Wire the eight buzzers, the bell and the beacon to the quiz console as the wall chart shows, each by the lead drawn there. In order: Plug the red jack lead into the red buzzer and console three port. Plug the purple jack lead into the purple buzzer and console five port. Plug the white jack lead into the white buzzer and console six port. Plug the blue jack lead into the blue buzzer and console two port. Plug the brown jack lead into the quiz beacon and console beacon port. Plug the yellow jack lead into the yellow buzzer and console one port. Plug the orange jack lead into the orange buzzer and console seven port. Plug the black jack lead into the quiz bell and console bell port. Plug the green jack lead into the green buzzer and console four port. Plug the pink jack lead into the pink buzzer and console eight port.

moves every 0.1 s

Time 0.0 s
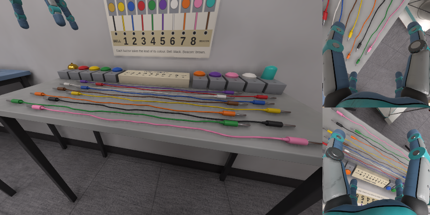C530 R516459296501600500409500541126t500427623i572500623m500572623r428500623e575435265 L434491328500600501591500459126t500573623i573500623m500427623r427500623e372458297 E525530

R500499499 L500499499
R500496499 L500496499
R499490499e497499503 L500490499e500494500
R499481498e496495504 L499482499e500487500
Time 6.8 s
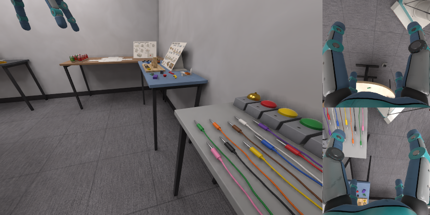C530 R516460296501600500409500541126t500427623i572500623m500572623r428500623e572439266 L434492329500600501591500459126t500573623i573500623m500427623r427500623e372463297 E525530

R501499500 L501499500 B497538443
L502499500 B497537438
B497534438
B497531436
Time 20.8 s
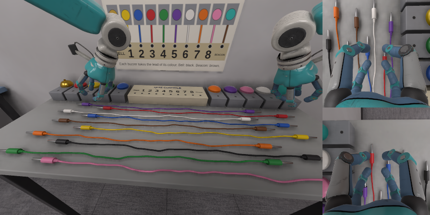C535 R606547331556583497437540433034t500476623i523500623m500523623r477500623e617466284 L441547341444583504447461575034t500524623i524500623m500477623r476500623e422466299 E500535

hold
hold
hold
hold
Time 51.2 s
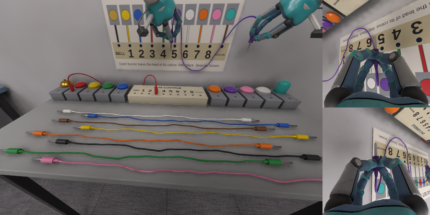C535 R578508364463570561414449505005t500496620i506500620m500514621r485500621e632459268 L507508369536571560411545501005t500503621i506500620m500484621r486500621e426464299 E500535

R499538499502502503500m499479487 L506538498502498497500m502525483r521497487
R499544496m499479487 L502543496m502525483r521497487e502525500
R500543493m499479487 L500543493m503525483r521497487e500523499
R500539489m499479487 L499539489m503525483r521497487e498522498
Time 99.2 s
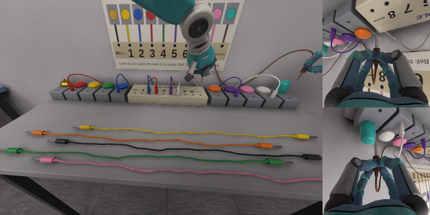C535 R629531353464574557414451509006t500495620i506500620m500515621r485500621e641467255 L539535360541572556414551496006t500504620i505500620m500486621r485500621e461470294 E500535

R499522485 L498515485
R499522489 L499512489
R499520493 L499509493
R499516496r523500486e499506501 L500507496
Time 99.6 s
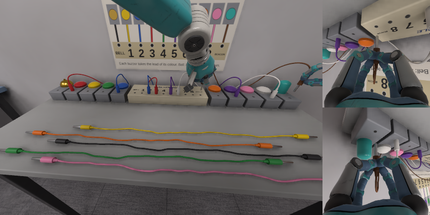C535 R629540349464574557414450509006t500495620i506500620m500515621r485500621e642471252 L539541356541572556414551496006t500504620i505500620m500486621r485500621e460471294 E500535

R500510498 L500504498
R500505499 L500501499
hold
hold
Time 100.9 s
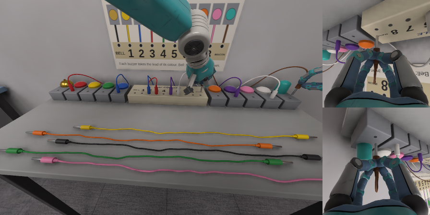C535 R629543349464574557414451509006t500496620i506500620m500515621r485500621e641472253 L539542356541572556414551496006t500504620i505500620m500486621r485500621e461472294 E500535

R501502498 L499501497
R501505496 L499504495499500501500
R501506497499500499500 L499505496
R500505499 L500504499
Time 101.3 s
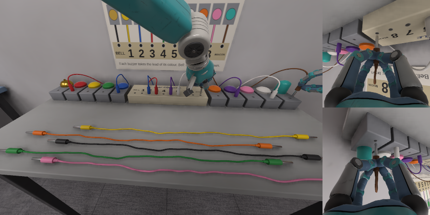C535 R629545348464574557413451509006t500496620i506500620m500515621r485500621e641473253 L539544355540573555414550496006t500504620i505500620m500486621r485500621e461473294 E500535

R499504501500500500500 L501504501
R499504502 L502505501
R500506500 L501506500
R500508499 L499508499
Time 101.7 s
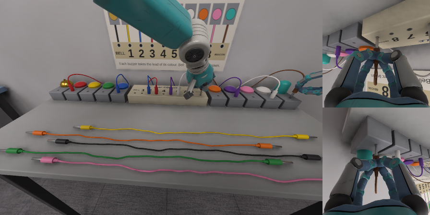C535 R629548349464574557413451509006t500496620i506500620m500515621r485500621e641476254 L539547356540573555414550496006t500504620i505500620m500486621r485500621e462475293 E500535

R500512499 L499511499
R500514499 L500514499
R500517499t500515489i476500481m500475484r526500482 L501517499t500485489i475500479m499526482r526501482
R500518499t500517487i473500477m500472481r529500479 L500517499t500483487i472500476m500529478r529500479e501520496
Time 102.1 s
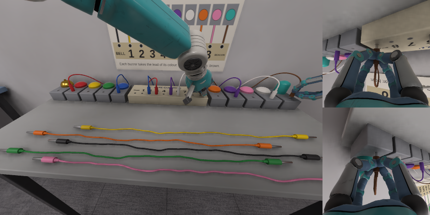C535 R629552350464574557413451509006t500496620i506500620m500515621r485500621e640479255 L539551356541573556414551496006t500504620i505500620m500485621r485500621e463480292 E500535

R500518498t500519484i470500473m500470477r531500475 L499516499t500481485i470500472m500531475r531500476
R500513499r531500476 L500513499
R500509499t500518485
R500508499t500517486 L500507498
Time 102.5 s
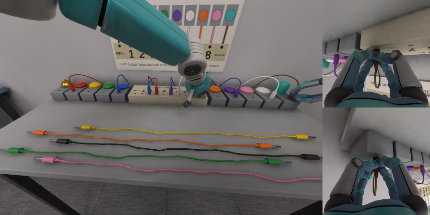C535 R629555350464573558413451509004t500497618i506500620m500515620r486500620e640482256 L539554356541572556414551496004t500503619i505500620m500486621r486500621e463484292 E500535

R500502499 L500501498
R500496499 L500496498
R500498499 L500497498499500500500
R500500499 L500500498
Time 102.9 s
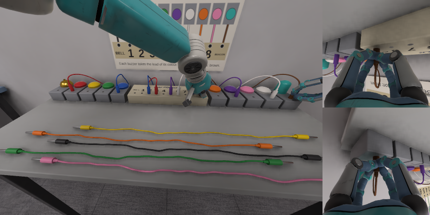C535 R629554349464574557413451509004t500497618i506500620m500515620r486500620e640480255 L539553356540573555414551496004t500503619i505500620m500486621r486500621e462482292 E500535

R500501498t500515489i473500477m500473481r528500480
Rt500517486i470500473m500470477r531500476
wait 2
Rt500509494i483500489m500483491r517500490 Lt500490494i482500488m500517490r518500490
Rt500500501i499500500m500499500r501500500 Lt500499500i499500500m500501500r501500500
Rt500498500i501500500m500501500r499500500 Lt500502500i501500500m500499500r499500500
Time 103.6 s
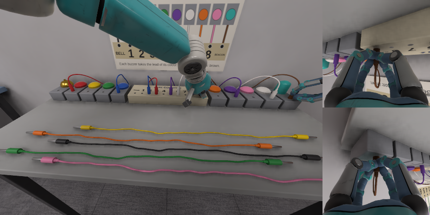C535 R629554349464574557413451509006t500496619i507500621m500516621r485500621e640481255 L539553356540573555414551496006t500504620i506500621m500485621r485500622e462483292 E500535

Rt500498500i502500500m500502500r498500500 L500500499t500502499i502500499m500498500r498500500
Rt500497499i502500499m500502500r498500500 Lt500503499i502500499m500498499r498500499
R499500500t500489501i511500500m500508500r492500500 Lt500510501i511500500m500492500r492500500
Rt500487502i512500501m500511501r489500501 Lt500513502i513500501m500488501r489500501
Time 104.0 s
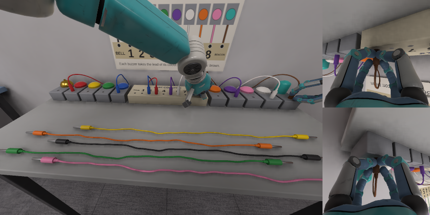C535 R629555349464574557413451509015t500491620i511500621m500519621r481500621e640481255 L539554356540573555414551496015t500509620i511500621m500481621r481500621e462483292 E500535

Rt500487503i511500502r489500501 Lt500513503i512500502m500489502
Rt500492502i507500501m500503501r496500501 Lm500496501r497500501
Rt500492503i506500502m500498501r502500501 Lt500505502i504500501m500502501r502500501
R502498497t500492503i506500502m500496501r504500501 L499498498t500506501m500504500r504500500
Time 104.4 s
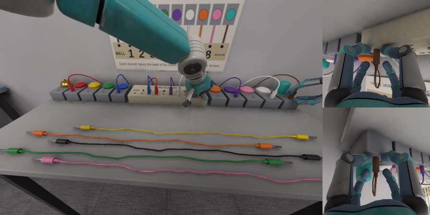C535 R629555349464574557413451509032t500481621i521500622m500527623r473500623e640481255 L539554356540573555414551496033t500519622i522500623m500473623r473500623e462483292 E500535

R503494494t500491503i506500502 L497494495t500506502r503500500
R506488490t500491502i503500500 L493488491t500507502i501500500m500502500
R509480485i500500499 L489480486t500503501
R509477483499499499500t500501500 L486477483499501501500t500499500
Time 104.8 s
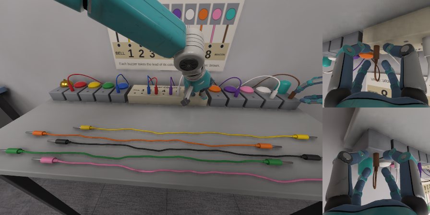C535 R631550345464574557413451509038t500472624i525500623m500524623r476500623e642477251 L536549352540573555414551496037t500526624i523500623m500476623r476500623e456477295 E500535

R507479483498498496500t500504499i499500500 L484479483498502504500
R503483486496495493500 L482485487497505508500e488474505
R498489489494493491500 L481491491495507511500e493476502
R495493492493492489500i499500500 L480494493494509513500e494481501
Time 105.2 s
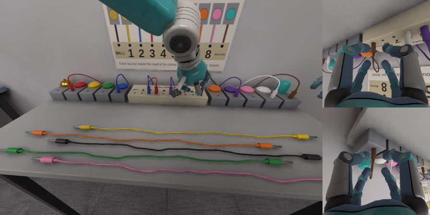C535 R633543339468580550409460506035t500476623i524500623m500524623r476500623e644468247 L529543346536579549409541499035t500524623i524500623m500476623r476500623e450466297 E500535

R493495494492491487500 L481496494493510514500e495486500
R492496493492490487500 L478498494493510514500
R491497492492490487500 L475497492493510514500
R489497490492491487500 L469498490493510514500
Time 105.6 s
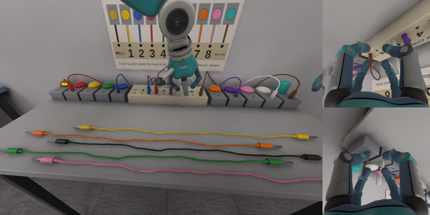C535 R630542336478591536402478496034t500476623i524500623m500524623r476500623e642464250 L519542343525590536403522510035t500524623i524500623m500476623r476500623e447461298 E500535

R485498487492491486500 L462499488493510514500
R484499485492491486500 L456500487493510514500e478489502
R483499485492491487500 L453500486494510514500e477487501
R483500484492491487500 L452500486494510515500e477489500
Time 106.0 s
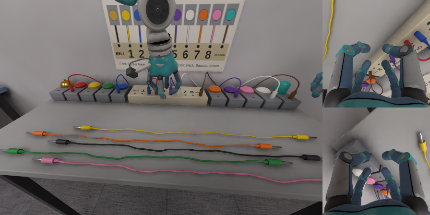C535 R624543330494597523401497484034t500476623i524500623m500524623r476500623e641461252 L500543337510597524403504524035t500524623i524500623m500476623r476500623e437457299 E500535

R483500484492491487500 L452500486493510515500e478490499
R483500484492491487500 L451500485493510514500e479491499
R482499484492490487500 L451500485493510514500e479491498
R481500483492490487500 L451501485493510515500e483493498
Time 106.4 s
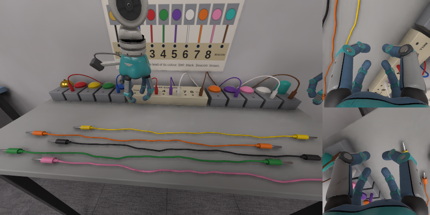C535 R617543323511599512406514469034t500476623i524500623m500524623r476500623e639460256 L479544331492599514409487539035t500524623i524500623m500476623r476500623e428452298 E500535

R483500484492491487500 L452500486493510515500e483492497
R483501484492491487500 L452500485493510514500e484493497
R482500484492491487500 L451501485493510514500
R483502484492491487500 L454502486494510515500
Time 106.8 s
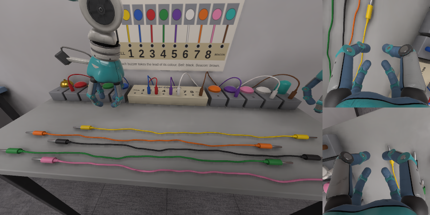C535 R610544316529596504415527454034t500476623i524500623m500524623r476500623e636461263 L457544325472596507420473554035t500524623i524500623m500476623r476500623e420449297 E500535

R485505486492491487500 L460505488494510515500
R489511489492491487500 L469509490493509514500
R491516492492491487500 L478514493493509514500
R494520494493492489500 L486517495495509513500e517513505
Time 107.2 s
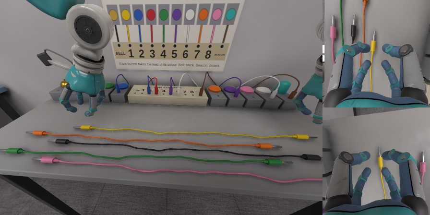C535 R605548311547588498429537440034t500476623i524500623m500524623r476500623e629465272 L443549321453588503436464568035t500524623i524500623m500476623r476500623e420451297 E500535

R496521496494494491500 L490519496496507510500e517516505
R497518497496496494500 L493516496497505506500
R497513497498498497500 L495511497499502503500
R499507498500499499500 L496505498
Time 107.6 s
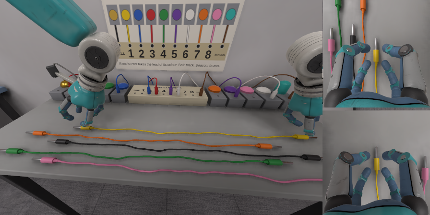C535 R604556310556583496437539433034t500476623i524500623m500524623r476500623e624471277 L439556319445583503445461574035t500524623i524500623m500476623r476500623e425457299 E500535

R500502498 L499501499500500501500
hold
R500498499500500500500
hold
R500500500 L500501499
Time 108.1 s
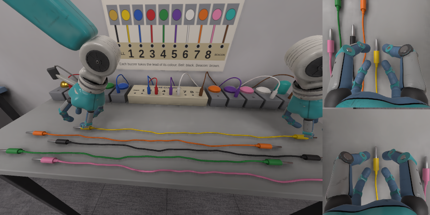C535 R604557309556583496437539433034t500476623i524500623m500524623r476500623e624472278 L439557319444583503446460574035t500524623i524500623m500476623r476500623e425458299 E500535

R500504500 L500504499
R499509499e497504503 L501509500500500499500
R499513499e494506505 L501513500
R499514500 L501515499
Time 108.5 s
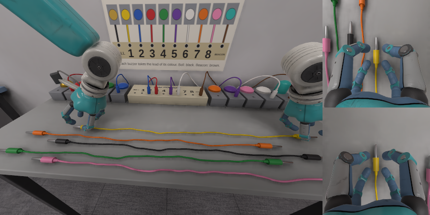C535 R604561309556583496437539433034t500476623i524500623m500524623r476500623e623473279 L439561319444583503445461574035t500524623i524500623m500476623r476500623e425461299 E500535

R500513499 L501513500
R500511498500499500500 L500510499
R500506499 L500506499
R500505499500500500500 L499505499
